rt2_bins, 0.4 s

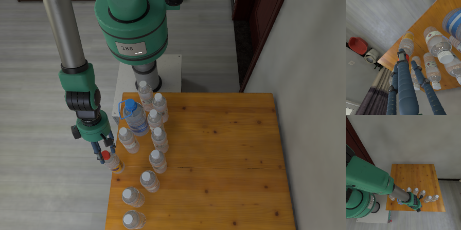R 709 -38 230, 30 -2 -95, -95 5 -31, 50. Camera 959 268 1124, -42 -5 -91, -3 100 -4

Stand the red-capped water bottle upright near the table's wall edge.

0 131 128 118 128 128 128 156
